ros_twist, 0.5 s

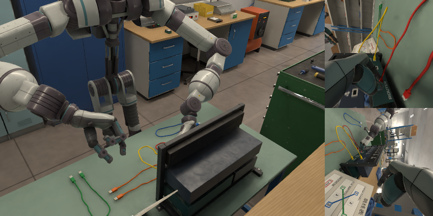R 669 -400 1128, 76 4 -64, -1 100 5, 13, tips 21 34 153, 23 82 155, 9 54 92. L 647 -1 843, 78 -2 -63, -1 100 -4, 0, tips 23 -44 153, 25 -72 154, 9 -55 80. Base. Camera 1205 -675 1710, -63 54 -57, 63 78 4

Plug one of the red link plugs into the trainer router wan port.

right_twist: {linear: {x: 0.000, y: 0.000, z: 0.000}, angular: {x: 0.00, y: 0.00, z: 0.00}}
right_gripper: {position: 0.013}
right_thumb: {thumb_x: 0.000, thumb_y: 0.000, thumb_z: 0.000}
right_index: {index_x: 0.000, index_y: 0.000, index_z: 0.000}
right_middle: {middle_x: 0.000, middle_y: 0.000, middle_z: 0.000}
left_twist: {linear: {x: 0.007, y: -0.001, z: 0.000}, angular: {x: 0.00, y: 0.00, z: 0.00}}
left_gripper: {position: 0.000}
left_thumb: {thumb_x: 0.000, thumb_y: 0.000, thumb_z: 0.000}
left_index: {index_x: 0.000, index_y: 0.000, index_z: 0.000}
left_middle: {middle_x: 0.000, middle_y: 0.000, middle_z: 0.000}
cmd_vel: {linear: {x: 0.000, y: 0.000}, angular: {z: 0.000}}
